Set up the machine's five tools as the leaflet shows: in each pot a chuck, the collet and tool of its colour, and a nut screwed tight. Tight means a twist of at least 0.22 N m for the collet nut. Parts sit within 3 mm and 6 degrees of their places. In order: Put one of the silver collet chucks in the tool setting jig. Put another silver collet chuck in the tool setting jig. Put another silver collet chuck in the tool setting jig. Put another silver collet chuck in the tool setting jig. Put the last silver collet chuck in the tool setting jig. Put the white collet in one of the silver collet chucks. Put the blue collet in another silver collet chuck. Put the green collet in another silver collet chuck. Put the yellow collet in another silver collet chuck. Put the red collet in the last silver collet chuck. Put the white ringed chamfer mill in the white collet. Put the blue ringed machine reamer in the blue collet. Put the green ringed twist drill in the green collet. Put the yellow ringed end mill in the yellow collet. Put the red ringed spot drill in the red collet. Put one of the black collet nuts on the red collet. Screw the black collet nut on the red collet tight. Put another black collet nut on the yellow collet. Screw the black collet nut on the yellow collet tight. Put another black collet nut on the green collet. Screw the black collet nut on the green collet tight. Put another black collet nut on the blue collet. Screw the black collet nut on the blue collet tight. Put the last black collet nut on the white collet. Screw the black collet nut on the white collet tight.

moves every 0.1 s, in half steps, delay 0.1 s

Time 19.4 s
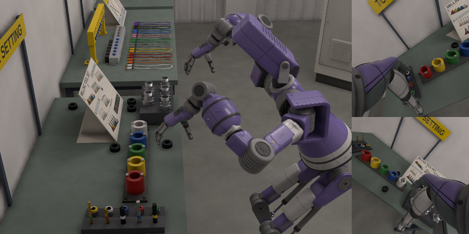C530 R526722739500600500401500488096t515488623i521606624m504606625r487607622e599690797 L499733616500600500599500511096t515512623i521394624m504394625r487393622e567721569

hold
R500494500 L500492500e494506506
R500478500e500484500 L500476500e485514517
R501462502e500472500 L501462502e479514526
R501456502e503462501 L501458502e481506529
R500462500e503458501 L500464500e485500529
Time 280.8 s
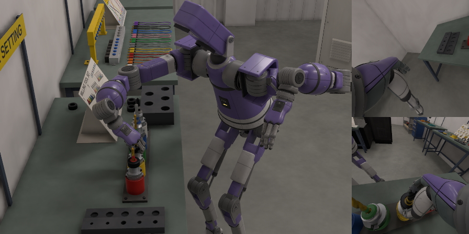C530 R457764647510592537574518435044t514517624i525576625m506577625r490540558e443717718 L584723601500600500554500584096t515512623i521394624m504394625r487393622e656698662

R492502505500604500500e457492606
R493502507500602500500r500501499e468486594
R494502506500600500500
R494500506500598500500
R497500507500594500500t503521496r500501499
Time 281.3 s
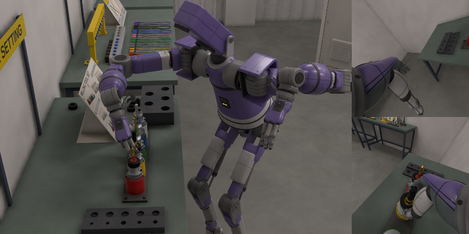C530 R456764648535593514492518402044t515517624i525576625m506577625r490542557e435712741 L584723601500600500554500584096t515512623i521394624m504394625r487393622e656698662

R499502506500592500500
R499502506500592500500e499500513
R502500506500596500500
R502500503500600500500
R502500503500600500500
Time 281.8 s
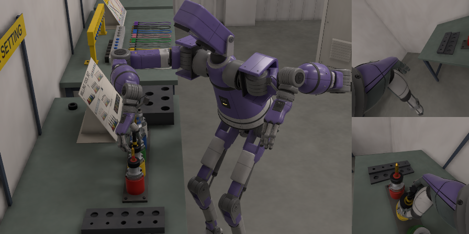C530 R457764649533593482420517442044t516517624i525575625m506576625r490543556e435711742 L584723601500600500554500584096t515512623i521394624m504394625r487393622e656698662

R504500502500598500500t501517497i498493499m500493498e514496429
R503500501500584500500t501507499i499497499m500497499
R502500499500558500500t501500500i500501500m500501500
R500500500502516499500t501499500i501502500
R497500499502472499500t501499500i501503500m500502500
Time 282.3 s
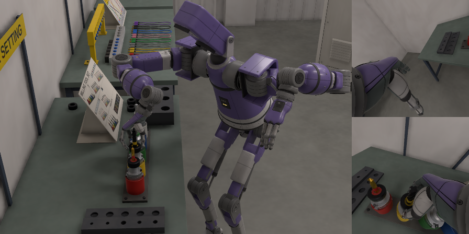C530 R457764648513592464402517507046t515515624i524576625m506577625r490543556e438712730 L584723601500600500554500584096t515512623i521394624m504394625r487393622e656698662

R494500499502436499500t500498500i500503500m500502500e485494555
R493500497502412499500t500497500i500504500m500504500
R495500496500400500500m500503500
R497502495499400498500e492500550
R497498492499402498500r500499504
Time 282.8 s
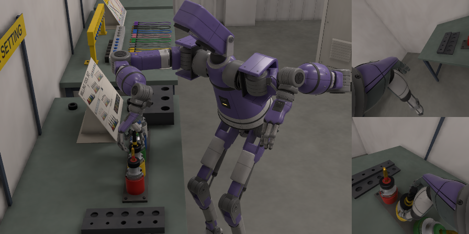C530 R457764649533593483419518443054t516512625i525581625m506581625r490543556e435711744 L584723601500600500554500584096t515512623i521394624m504394625r487393622e656698662

R497496492499406498500t499500500i499500500r500498506
R498500494499406498500t499501500r500497507
R500498493497408499500r500499505
R502500492499406498500t500501500r500500504
R503500493499404498500
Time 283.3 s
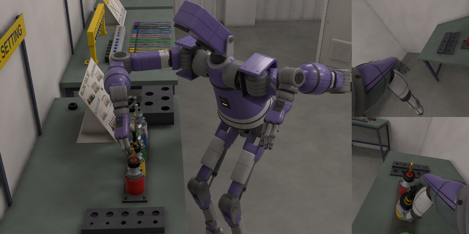C530 R456764648535593514491518402054t515512625i524581625m506581625r490540564e436715738 L584723601500600500554500584096t515512623i521394624m504394625r487393622e656698662

R506500494499400498500r500500502e524512415
R506500494499400498500e534502405
R507498496498398501500t500505500i500495500m500495500
R508500497498398501500
R506500498500410500500t500505500i500495500m500495500
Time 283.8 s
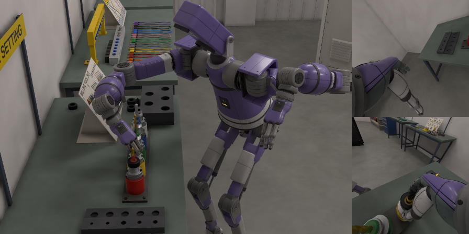C530 R457764648511593536573517434049t515514625i524579625m506579625r490540566e446717713 L584723601500600500554500584096t515512623i521394624m504394625r487393622e656698662

R504500500501430502500t500500499i500500501m501500500
R501500502501454502500t500508499i499497500m500498499r500500499
R498500501t501516497i499493499m500494498r500500497
R497500499499496503500t501520497i499490498m499490498
R500500500r500500497
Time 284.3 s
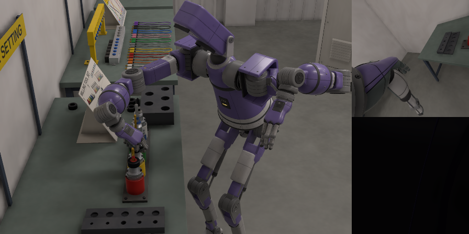C530 R457764648495593537595516472044t515518624i524577625m506578625r490540564e453716703 L584723601500600500554500584096t515512623i521394624m504394625r487393622e656698662

Rt501519496i499489498m500488497r500500497
hold
R497500499500512500500r500500497
R497502499500532500500t501519496m500489498r500500497e477498524
R494502499501556502500
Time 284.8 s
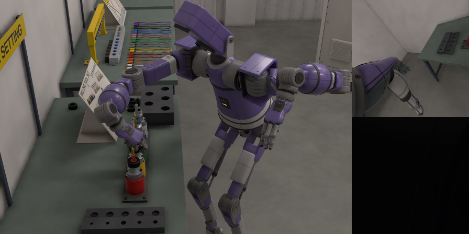C530 R457764647496593537593517467043t515518624i524576625m507577625r490540560e451716706 L584723601500600500554500584096t515512623i521394624m504394625r487393622e656698662

R491502501501580502500r500501497
R492502503500596500500
R491502504500602500500e450500606
R492500505500600500500r500501499e460488604
R492500505500600500500e470484591
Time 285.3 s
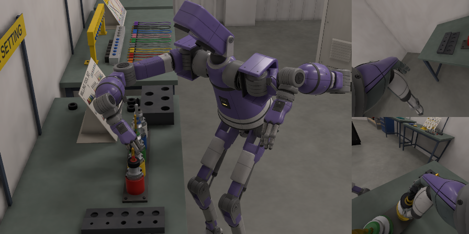C530 R457764648524593530542518411043t515518624i524576625m507577625r490541556e438717730 L584723601500600500554500584096t515512623i521394624m504394625r487393622e656698662

R494502506500600500500e479478582
R494502506500596500500
R497502507500592500500
R498502508500594500500e496494531
R500500507500592500500
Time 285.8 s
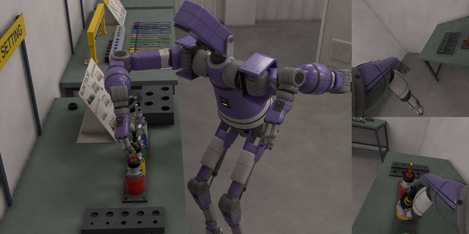C530 R457764648538593500457517411043t515518624i524575625m507577625r490542556e435712745 L584723601500600500554500584096t515512623i521394624m504394625r487393622e656698662

R502500506500596500500
R502500506500600500500
R502500503500602500500
R504500502502598499500t501515497i499494499m499493498r500501500
R504500502502580499500t500505500i500499500m500498500r500501500e516498433
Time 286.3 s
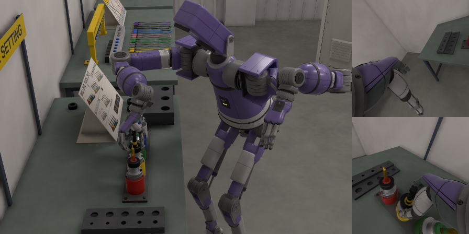C530 R457764649523593470404517478043t515517624i524575625m507576625r490542556e437713735 L584723601500600500554500584096t515512623i521394624m504394625r487393622e656698662

R501500502500550500500t501500500i500501500m500501500r500499500
R498500501500506500500t501499500i500502500m500502500r500499500
R496500498502464499500t501499500i500503500m500503500
R495502496502430499500t501499500i500503500m500503500
R495502496502410499500t500498500i500504500m500503500e483496570
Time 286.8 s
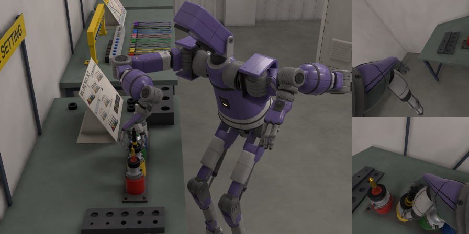C530 R457764648520593468402517490049t515514624i524577625m507579625r490542556e437713735 L584723601500600500554500584096t515512623i521394624m504394625r487393622e656698662

R496500498500398500500
R497498495499398498500
R498498494499400498500r500499503e497500525
R497498492499404498500r500499505
R497498492496408498500r500500507
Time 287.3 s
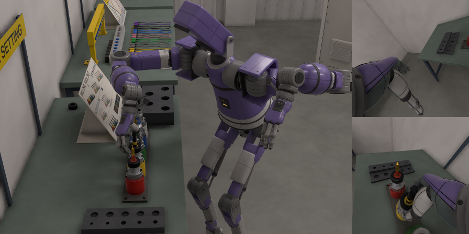C530 R456764649537593497447518417054t515512624i524581625m507581625r490541557e435713744 L584722601500600500554501584096t515512623i521394624m504394625r487393622e656698662

R500500493498408497500r500499506
R503498493499408498500r500499505
R505498492497402499500
R506500494497398499500
R506500494500400500500t500501500i500499500m500499500r500500501e536502401
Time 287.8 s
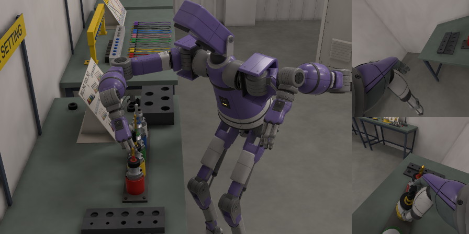C530 R456764648528593526530517406054t515512624i524581625m507581625r490540565e439719728 L584723601500600500554500584096t515512623i521394624m504394625r487393622e656698662

R507500496500400500500t500505500i500495500m500495500e545494397
R508500497498400501500e554490399
R506500498499414503500t500505500i500495500m500495500e554488413
R503498501501436502500t500501500i499500500m500499500
R501498502501460502500t500508499i499497500m500496499r500500499
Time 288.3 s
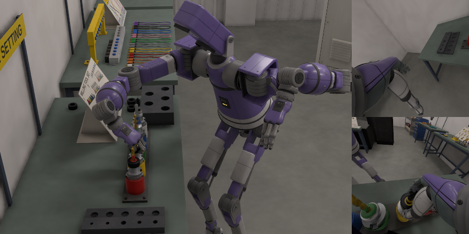C530 R457764647501593537588516456046t515516624i524577625m506578625r490540566e449717708 L584723601500600500554500584096t515512623i521394624m504394625r487393622e656698662

Rt500516497i499493499m500493498r500500497
Rt501520496i499490498m500490497
Rr500500497
Rt501519496i499488498m499488497r500500497
R497502499500514500500m499489498r500500497
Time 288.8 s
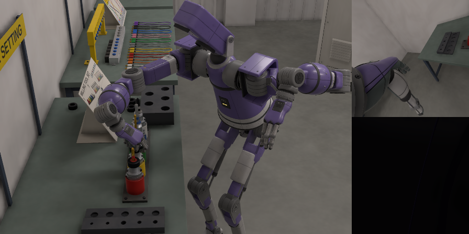C530 R457764648494593537595517472044t516518624i523576625m507577625r490540563e453716703 L584723601500600500554500584096t515512623i521394624m504394625r487393622e656698662

R497502499500536500500r500500497
R493502500501562502500i499490499r500500497
R491502501501586502500e445504585
R489502502500598500500t501520496r500501498e444500601
R491502504500602500500
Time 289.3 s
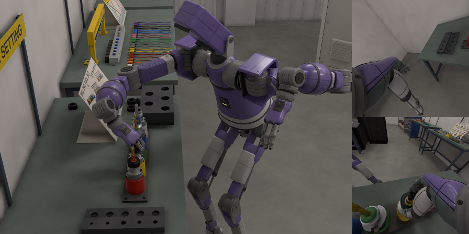C530 R457764648513593536569518430043t515518624i524576625m506577625r490540558e442718720 L584723601500600500554500584096t515512623i521394624m504394625r487393622e656698662

R492502505500602500500
R492502505500602500500r500501499
R494502506500600500500e480476580
R494502506501596502500
R495502508500594500500r499501499
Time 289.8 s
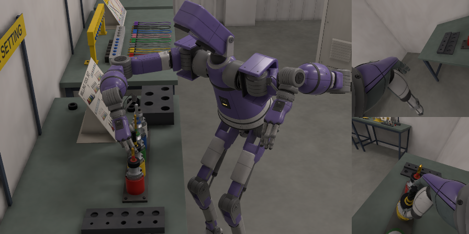C530 R457764648536593511486517403043t515517624i524575625m506577625r490542557e435714742 L584723601500600500554500584096t515512623i521394624m504394625r487393622e656698662

R497502507500592500500e497502525
R500502507500594500500
R500502507500598500500
R502502506502600499500
R502502503502602499500e512498433
